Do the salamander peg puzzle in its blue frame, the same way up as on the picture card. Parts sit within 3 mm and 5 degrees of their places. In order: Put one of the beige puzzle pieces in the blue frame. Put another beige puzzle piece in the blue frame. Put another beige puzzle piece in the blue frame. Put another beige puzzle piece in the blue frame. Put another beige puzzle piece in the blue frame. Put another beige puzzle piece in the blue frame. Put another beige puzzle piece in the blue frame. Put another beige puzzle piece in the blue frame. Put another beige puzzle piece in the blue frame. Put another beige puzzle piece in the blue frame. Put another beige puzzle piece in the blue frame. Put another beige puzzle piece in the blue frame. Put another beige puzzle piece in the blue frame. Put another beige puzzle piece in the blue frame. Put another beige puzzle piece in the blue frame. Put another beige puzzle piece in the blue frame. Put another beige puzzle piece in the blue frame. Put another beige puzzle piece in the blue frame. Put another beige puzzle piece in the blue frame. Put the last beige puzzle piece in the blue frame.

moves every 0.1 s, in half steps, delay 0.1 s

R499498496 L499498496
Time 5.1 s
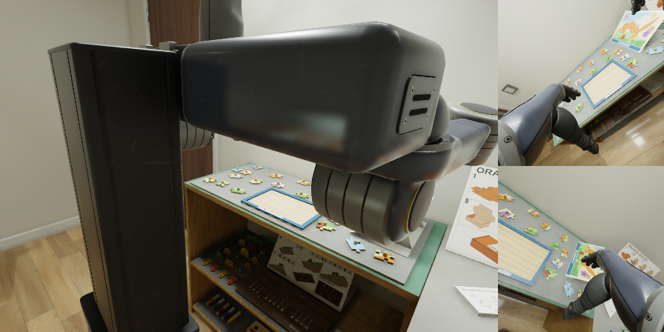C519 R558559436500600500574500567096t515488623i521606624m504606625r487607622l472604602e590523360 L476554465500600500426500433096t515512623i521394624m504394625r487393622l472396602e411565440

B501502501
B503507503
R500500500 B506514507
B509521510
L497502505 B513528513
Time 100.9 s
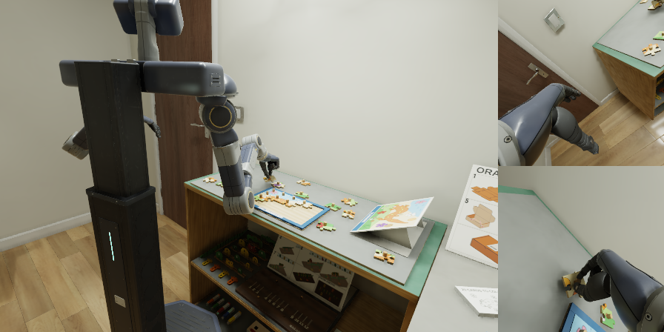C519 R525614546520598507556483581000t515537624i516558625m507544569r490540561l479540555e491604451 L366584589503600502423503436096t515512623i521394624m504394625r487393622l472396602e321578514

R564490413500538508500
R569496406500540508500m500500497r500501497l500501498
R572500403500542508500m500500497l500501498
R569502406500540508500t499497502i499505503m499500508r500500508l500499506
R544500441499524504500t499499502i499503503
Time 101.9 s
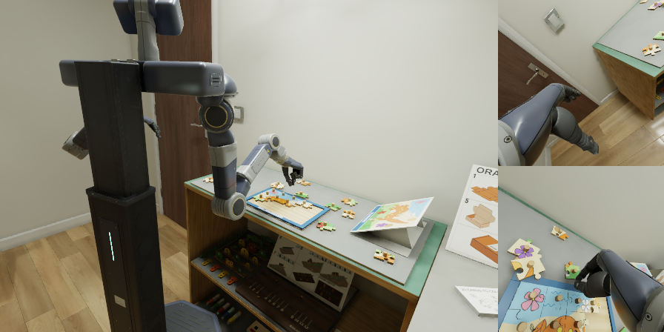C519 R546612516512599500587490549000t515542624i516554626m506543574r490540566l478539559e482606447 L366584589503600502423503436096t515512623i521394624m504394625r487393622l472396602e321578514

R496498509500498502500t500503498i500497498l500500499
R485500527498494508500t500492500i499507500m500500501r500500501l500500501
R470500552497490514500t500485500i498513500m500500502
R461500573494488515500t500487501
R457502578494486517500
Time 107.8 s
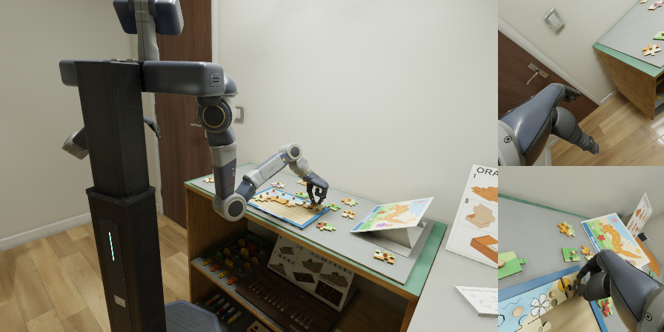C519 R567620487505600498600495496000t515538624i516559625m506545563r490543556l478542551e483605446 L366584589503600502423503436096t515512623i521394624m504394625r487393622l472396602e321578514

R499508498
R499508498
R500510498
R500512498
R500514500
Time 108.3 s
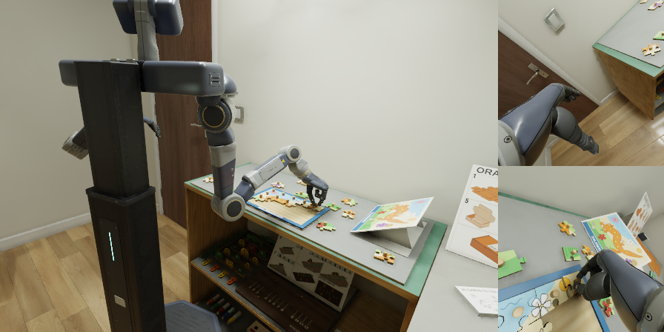C519 R567621487506600498600494496000t515538624i516559625m506545563r490543556l478542551e482606446 L366584588503600502423503436096t515512623i521394624m504394625r487393622l472396602e322578514

hold
Rt503514495
hold
R499510498
R499502498
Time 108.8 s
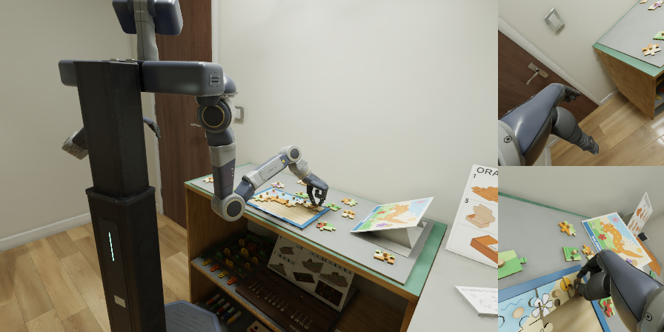C519 R567621487506600498600494496000t515540624i516560626m506545563r490543556l478542551e482606446 L366585589503600502423503436096t515512623i521394624m504394625r487393622l472396602e322578514

R499494498
R500490498
R501490496i503481493
R499492496
hold
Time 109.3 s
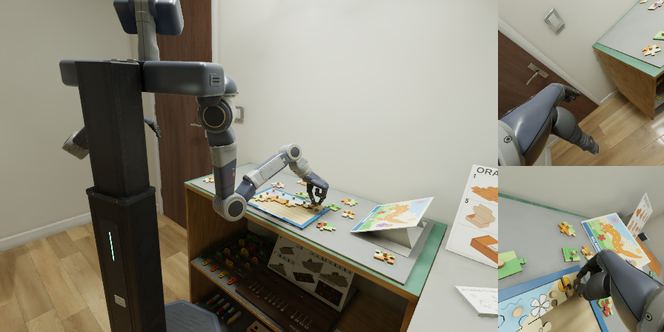C519 R567620487505600497600495496000t516538624i517559626m506545563r490543556l478542551e483605446 L366584589503600502423503436096t515512623i521394624m504394625r487393622l472396602e321578514

hold
hold
hold
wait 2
R499500498500502494500
R496500499497502489500
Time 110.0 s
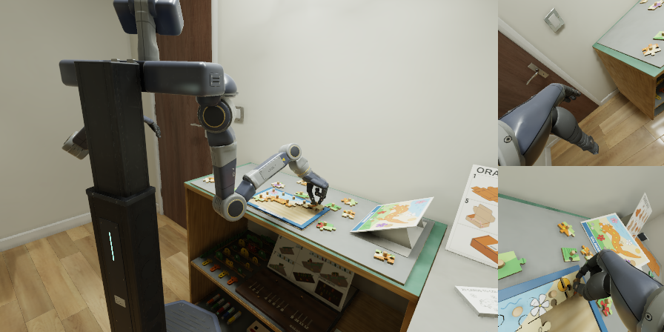C519 R567619487505600498600495496000t516538624i518559626m506545563r490543556l478542551e483605446 L366584589503600502423503436096t515512623i521394624m504394625r487393622l472396602e321578514

R496504499498502491500
R499508498
R500510498t503516495i501482493
R500508498
R500510498
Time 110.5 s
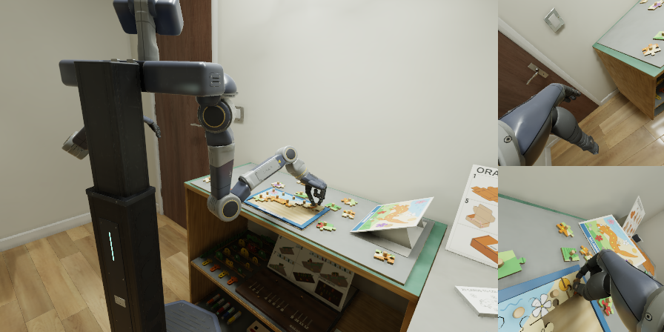C519 R567621487511599496599489494000t516538624i518559625m506545563r490543556l478542551e478606447 L366584589503600502423503436096t515512623i521394624m504394625r487393622l472396602e321578514

R500510498
R500506498
hold
hold
R500500498t502508497i501491497
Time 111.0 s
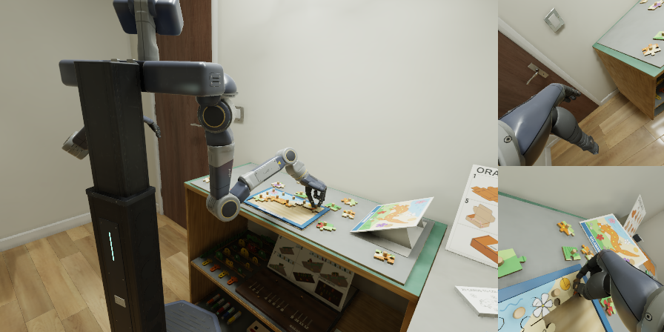C519 R567622487511599496599489494000t516538625i517559626m506545563r490543556l478542551e477606447 L366584589503600502423503436096t515512623i521394624m504394625r487393622l472396602e321578514

Rt500499500i500499500
R500498498t500498500i500501500
R500494498t500497500i500503500
R499488498t500497500i500504500
R500482498t500491500i499507500m500500502r500499502l500499501
R504466491500502500500t500493500i499504500m500498506r500497503l501497503
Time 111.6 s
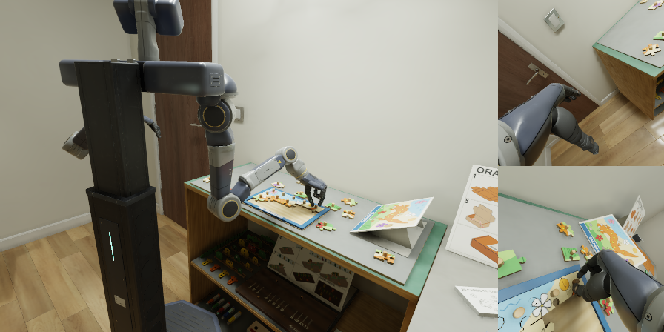C519 R567621487511599496599489494004t516534625i517562626m506545563r490543556l478542551e478606447 L366584589503600502423503436096t515512623i521394624m504394625r487393622l472396602e321578514

R509456480500508500500t499495500i498502500m500498507r500499505l500499504
R522462456501518502500m500499507r500499504l500499503
R537474429501528502500m500500505r500501505l500501504e540494490
R546486409501536502500m500500504r500499505l501499505e539492485
R551492399503540503500r500499505
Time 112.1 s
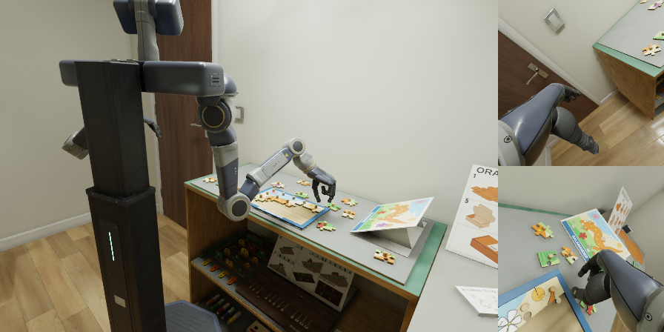C519 R572612478510599495598490481012t515527625i515566626m506543571r490541561l478540555e486605446 L366584589503600502423503436096t515512623i521394624m504394625r487393622l472396602e321578514

R552494396503542503500
R552496396501544502500m500501501
R552496396501544502500
R552494396502542500500
R552496396502542500500
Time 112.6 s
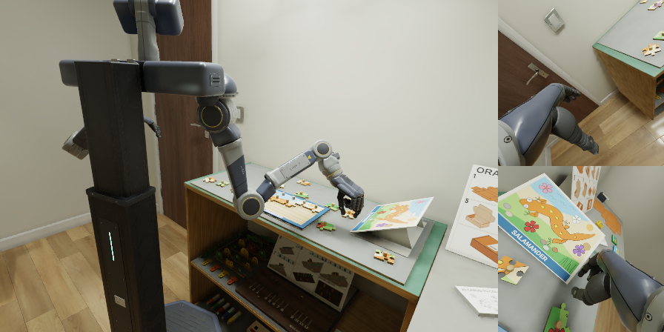C519 R586611450504600495583494444012t515527625i515566626m506544574r490540566l479539559e498601442 L366584589503600502423503436096t515512623i521394624m504394625r487393622l472396602e321578514

R551500397502542500500e554472477
R551506399502542500500
R547512405502538500500
R536522425502530499500
R524530448500520498500
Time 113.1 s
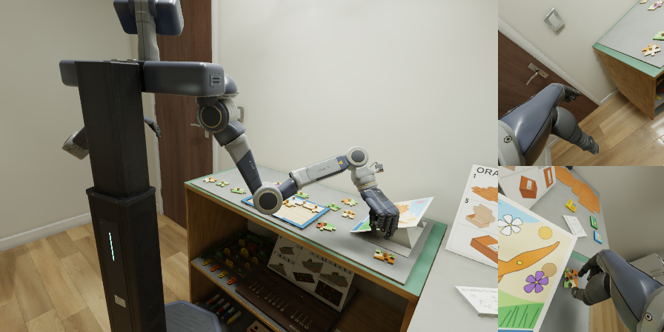C519 R601613420501600497552497415012t515527625i515566626m506544574r490540566l479539559e513593437 L366584588503600502423503436096t515512623i521394624m504394625r487393622l472396602e321578514

R511530474500510498500
R502524492
R498516500
R500510500
hold
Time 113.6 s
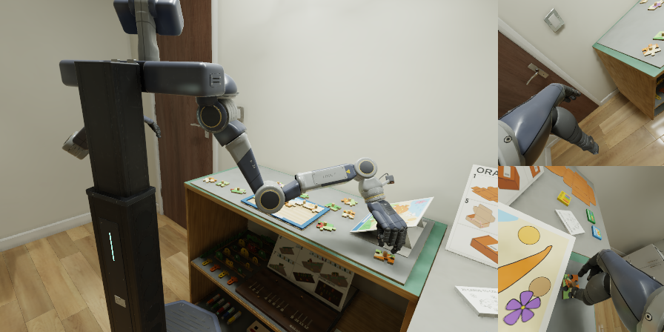C519 R603619415502600497546497411012t515527625i515566626m506544574r490540566l479539559e514592436 L366584588503600502423503436096t515512623i521394624m504394625r487393622l472396602e321578514

hold
hold
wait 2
R496498499
hold
hold
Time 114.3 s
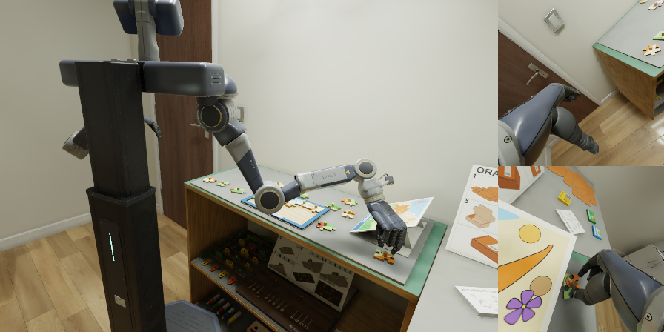C519 R603620415502600497547497412012t515527625i515566626m506544574r490540566l479539559e514592437 L366584588503600502423503436096t515512623i521394624m504394625r487393622l472396602e321578514

hold
R498510500
R498522501t500506500i501494500
R500522502i501493500
R500514498t500507499i501493499
R499506498t500506499i501493499
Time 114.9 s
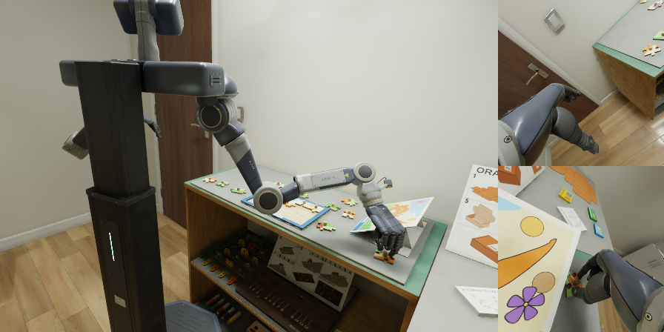C519 R603623416502600497546497412007t515531625i516562626m506544574r490540566l479539559e513593437 L366584588503600502423503436096t515512623i521394624m504394625r487393622l472396602e321578514

R499502498500502500500t500505500i500494500
Rt500500499i500499500
R498500500500500500500t501506498i501494497m500500499r500500499l500500499
Rt501513495i502487494m500500497r500500497l501500497
Rt502517494i503484493
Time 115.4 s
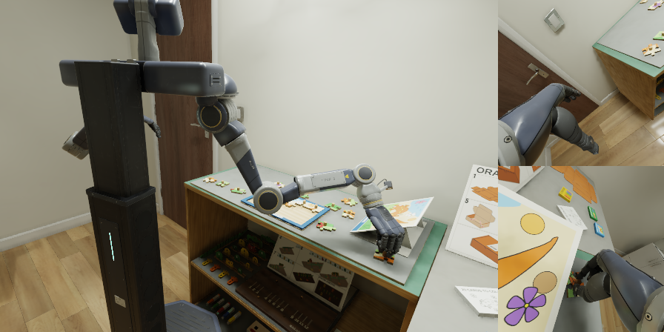C519 R603624416502600497546497411002t515534625i516558626m506544574r490540566l479539559e513593437 L366584588503600502423503436096t515512623i521394624m504394625r487393622l472396602e321578514

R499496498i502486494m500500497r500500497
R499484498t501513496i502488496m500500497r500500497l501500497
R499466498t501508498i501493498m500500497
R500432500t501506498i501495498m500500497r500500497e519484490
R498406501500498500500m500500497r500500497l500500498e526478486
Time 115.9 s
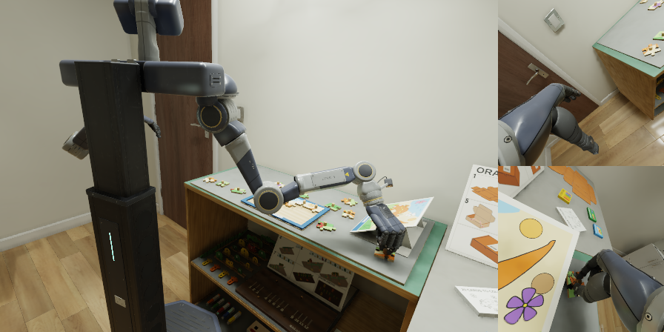C519 R603621415502600497546497411000t515536624i516557625m506544569r490540561l480539555e514593437 L366584588503600502423503436096t515512623i521394624m504394625r487393622l472396602e321578514

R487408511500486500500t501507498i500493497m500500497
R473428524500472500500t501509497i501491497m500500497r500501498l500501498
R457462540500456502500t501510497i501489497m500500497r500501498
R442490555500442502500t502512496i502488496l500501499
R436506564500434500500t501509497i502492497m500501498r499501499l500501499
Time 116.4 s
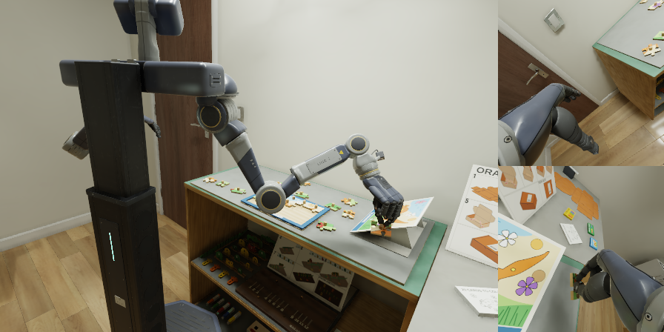C519 R598601421502600497563496423000t516540622i517552623m506544565r490540558l479540552e513592435 L366584588503600502423503436096t515512623i521394624m504394625r487393622l472396602e321578514

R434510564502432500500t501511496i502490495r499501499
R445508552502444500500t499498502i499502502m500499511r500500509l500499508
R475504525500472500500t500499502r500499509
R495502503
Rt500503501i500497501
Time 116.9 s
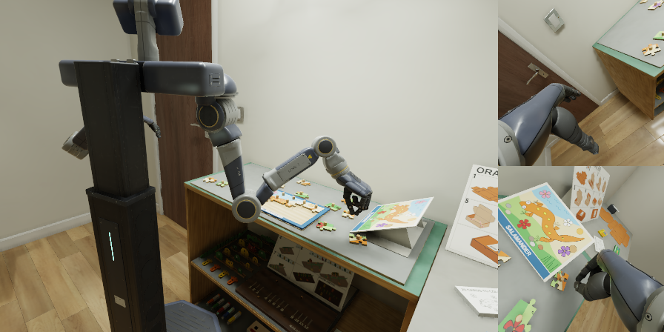C519 R583602436504600498593496463000t515539624i516553625m507543571r490540564l479539557e497601438 L366584589503600502423503436096t515512623i521394624m504394625r487393622l472396602e321578514

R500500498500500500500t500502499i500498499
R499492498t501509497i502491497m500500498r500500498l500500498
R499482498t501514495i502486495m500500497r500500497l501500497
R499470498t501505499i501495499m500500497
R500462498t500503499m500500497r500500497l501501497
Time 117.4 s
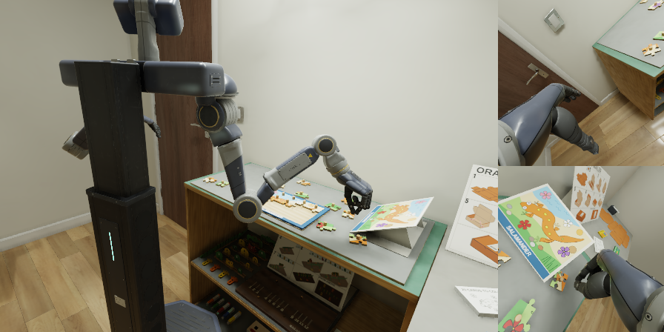C519 R584601435504600498593496463000t515541624i517552625m507543573r490540564l479539558e498601437 L366584588503600502423503436096t515512623i521394624m504394625r487393622l472396602e321578514

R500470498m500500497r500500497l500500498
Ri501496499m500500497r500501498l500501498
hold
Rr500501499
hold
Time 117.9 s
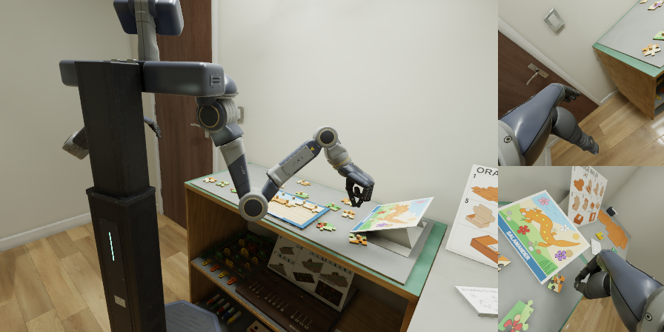C519 R584595435504600498593496463000t515540624i517552626m507544569r490540561l479540555e502599436 L366584589503600502423503436096t515512623i521394624m504394625r487393622l472396602e321578514

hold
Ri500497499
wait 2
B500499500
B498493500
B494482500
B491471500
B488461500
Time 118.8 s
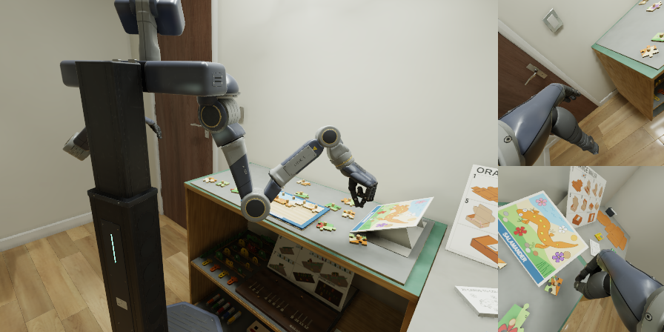C519 R587594433504600498593495463000t515540624i517552626m507543568r490541560l479540555e505599434 L369585586503600502423503436096t515512623i521394624m504394625r487393622l472396602e324578511

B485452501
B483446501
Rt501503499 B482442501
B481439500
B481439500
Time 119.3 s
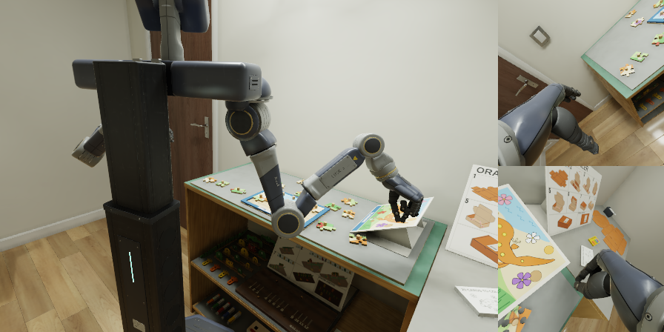C519 R610595412504600498593496463000t515540624i517552626m507543568r490541560l479540555e526599415 L392584565503600502424503436096t515512623i521394624m504394625r487393622l472396602e345578492

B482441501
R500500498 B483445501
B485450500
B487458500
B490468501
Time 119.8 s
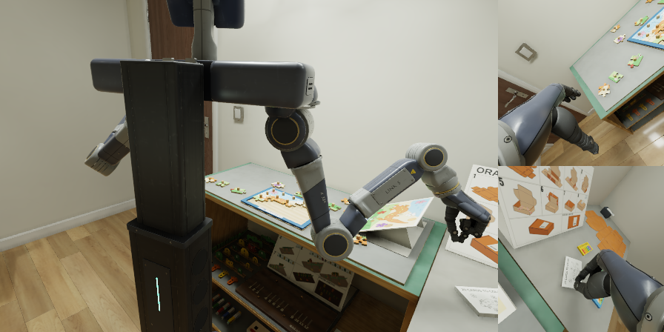C519 R633595392503600498593496463000t515540624i517552626m507543568r490541560l479540555e551599393 L414584544502600502424503436096t515512623i521394624m504394625r487393622l472396602e369578470

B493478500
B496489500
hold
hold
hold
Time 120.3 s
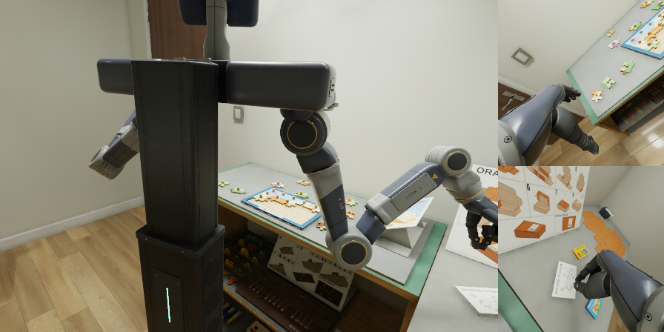C519 R640595385504600498593496464000t515540624i517552626m507543568r490541560l479540555e559599386 L421584537503600502424503435096t515512623i521394624m504394625r487393622l472396602e377578462

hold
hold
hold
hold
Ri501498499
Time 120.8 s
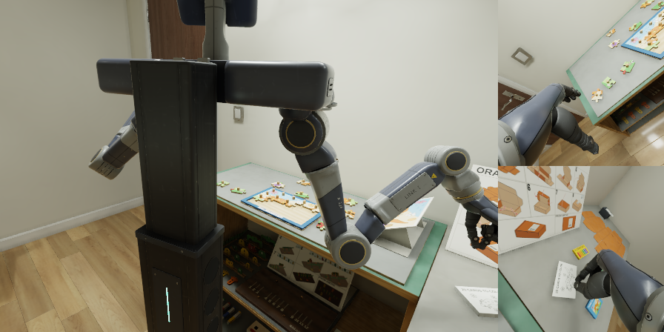C519 R640595385504600498593496464000t515540624i517552626m507543568r490541560l479540555e559599386 L422584537503600502424503435096t515512623i521394624m504394625r487393622l472396602e377578463

hold
hold
R496500501500496500500t500501499i500499500r500500501l500500501
R490500506500488500500t500495500i499506501m500500503r500500502l500499502
R481498518500470500500t500488500i498513500m500500505r500499505l500499504
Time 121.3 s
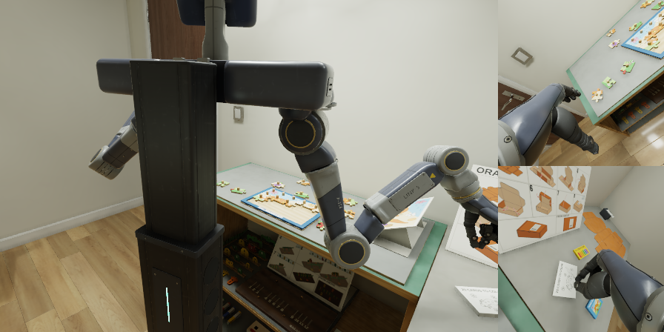C519 R639595386504600498594496466000t515540624i517553626m507543568r490541561l479540555e558599386 L421584537503600502424503435096t515512623i521394624m504394625r487393622l472396602e377578463

R467498531500452500500t500487500i498514500m500500506l500499504
R459498539500440500500t500491500
R456496544502432500500r500500502e477510511
R453498546502430500500e483508510
R453500546500430500500
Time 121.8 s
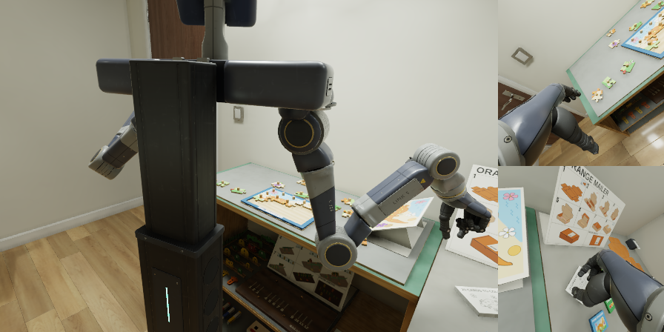C519 R631594395504600500599496510012t515528624i515567626m507543575r490540566l478539559e552601387 L421584537503600502424503435096t515512623i521394624m504394625r487393622l472396602e377578463

R456498544500432500500
R456498544501432502500
R454500544501430502500
R454502544501430502500
R455510546500430502500
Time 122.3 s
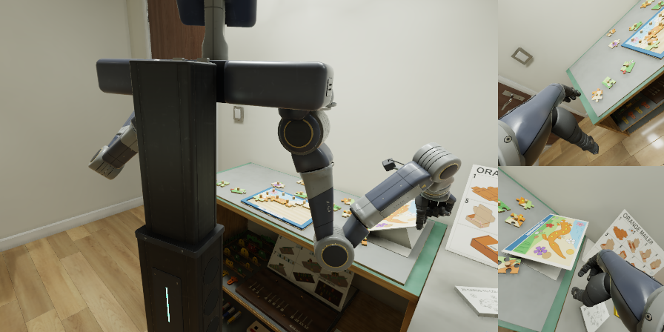C519 R617594410503600502567496574013t515527624i515567626m507543575r490540566l478539559e551602387 L421584538503600502424503435096t515512623i521394624m504394625r487393622l472396602e377578463

R455520546500430500500
R455530546501432502500
R453534546501432502500e496500499
R454536544500430500500e497498489
R456536544500432500500e503494480
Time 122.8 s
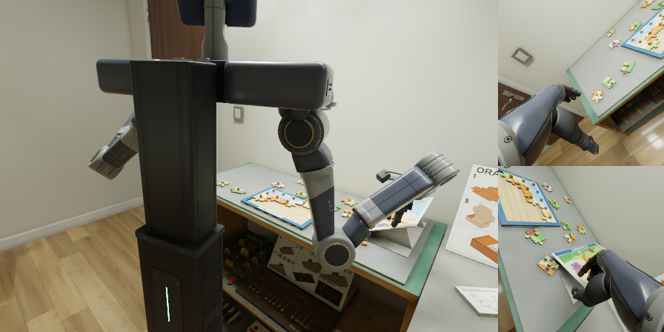C519 R604601423501600504507496600013t515527624i515567626m507543575r490540566l478539559e551602388 L421584538503600502424503435096t515512623i521394624m504394625r487393622l472396602e377578463

R456536544500432502500e510492476
R456536544500432502500e518490478
R461538540502440500500e517490482
R469542531502452500500e508494492
R479540519500470500500
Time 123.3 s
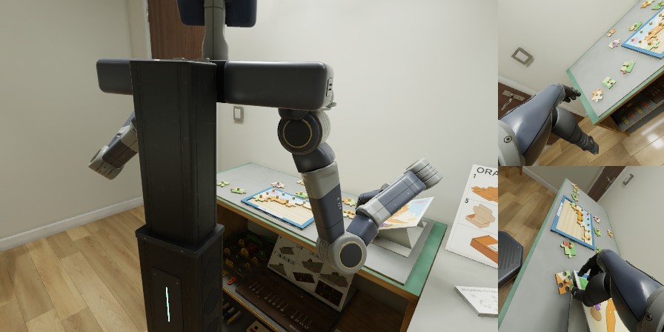C519 R593612435499600503448497585013t515527624i515567626m507543575r490540566l478539559e554600382 L421584538503600502424503435096t515512623i521394624m504394625r487393622l472396602e377578463

R490534508500488500500
R498524501502496500500
R500514498
R500506498
hold
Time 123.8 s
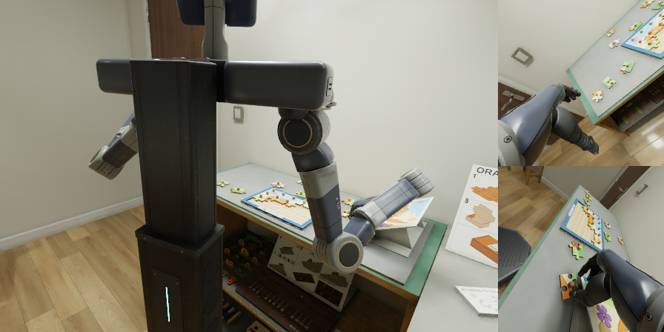C519 R591619437498600503439496579013t515527624i515567626m507543575r490540566l478539559e552600383 L421584537503600502424503435096t515512623i521394624m504394625r487393622l472396602e377578463

hold
R500504492
R499510487
R498514491
R499516496t500503501i500495500
R500514498t500504501i500494500
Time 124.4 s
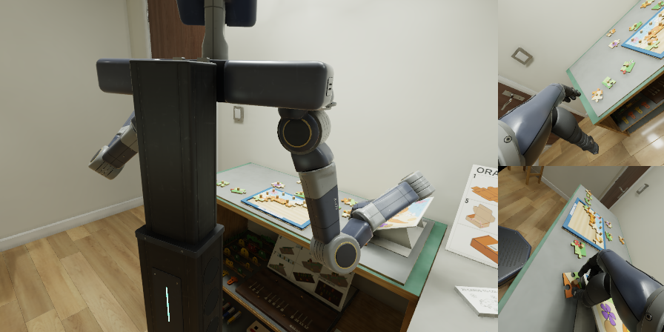C519 R591621436498600503439496579013t515527624i515567626m507543575r490540566l478539559e550601383 L421584537503600502424503435096t515512623i521394624m504394625r487393622l472396602e377578463

R500512498t500504500i500494500
R499508498t500506500i501494500
Rt500506500i501494500
Ri501493500
Rt500506499i500498499
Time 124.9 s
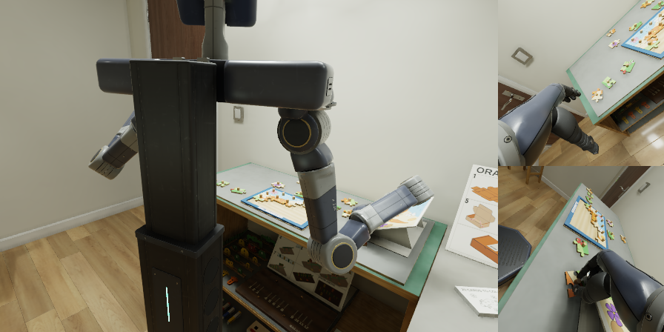C519 R591624436498600503439496579003t515533625i516559626m507543575r490540566l478539559e549602383 L421584538503600502424503435096t515512623i521394624m504394625r487393622l472396602e377578463

Ri501493497m500500499r500500499
Rt501511496i502487495m500500497r500500498l501500498
R500498498t502516494i504480493r500500497
R500486498t502518493i504480492m500500497r500500497l501500497
R500470498m500500497r500500497
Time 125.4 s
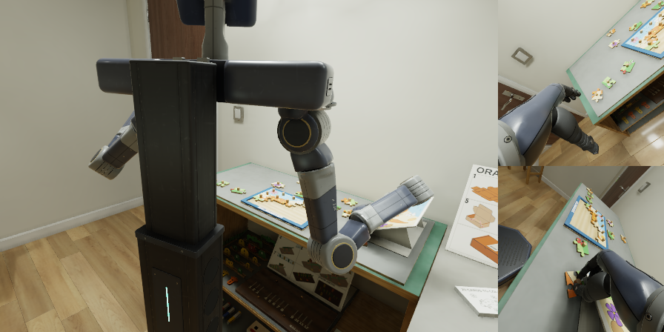C519 R591624436498600503439496579000t515535625i517557626m507544572r490540565l479539558e549601383 L421584537503600502424503435096t515512623i521394624m504394625r487393622l472396602e377578463

R498440500m500500497r500500497l500500498e532486488
R495416503500496500500t505517494m500500497r500500497l500500498e555474473
R482424514500480500500t508516494m500500497r500500497l500500498e566464469
R469446525500464502500e565460480
R455472540500450502500t511516494i497483492m500500497r500501497l500501498e566458492
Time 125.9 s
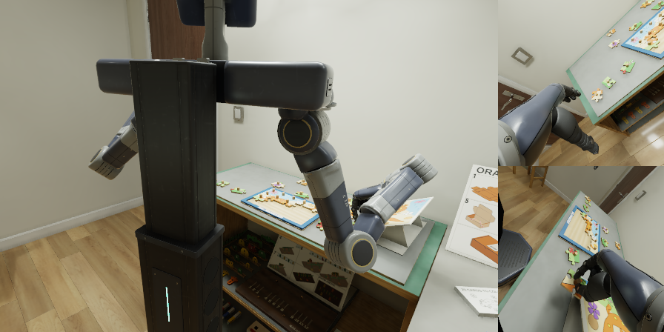C519 R589608437498600503434497575000t511537623i523554626m507544568r490540560l479539555e560596379 L421584537503600502424503435096t515512623i521394624m504394625r487393622l472396602e377578463

R446492550502438500500e573452498
R443498552502434500500t511516494i496482492m500500497l500501498e580442508
R441498551502434500500e584434526
R441500551501434502500t511516494i493482491m500501498r499501499l500501499e585426547
R441500553500434502500e580422568
